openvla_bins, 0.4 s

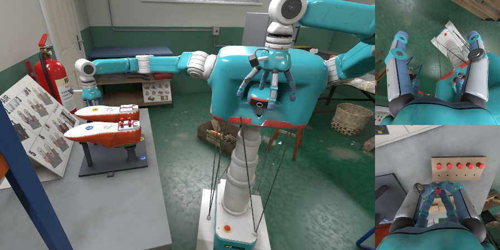R -450 -65 977, -3 86 50, 66 -36 66, 5, tips 0 -9 123, 10 0 123, 0 10 124, -9 0 123. L 223 -85 567, -2 86 51, -99 -10 12, 126, tips 0 73 123, 73 0 123, 0 -73 123, -73 0 123. Base. Camera 535, 2 -86 -51

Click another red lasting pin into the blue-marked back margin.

167 91 64 128 152 143 0 128 129 127 126 128 127 128 127 127 129 128 127 128 128 128 128 128 128 255 128 128 128 128 128 128 128 128 128 128 128 128 128 128 128
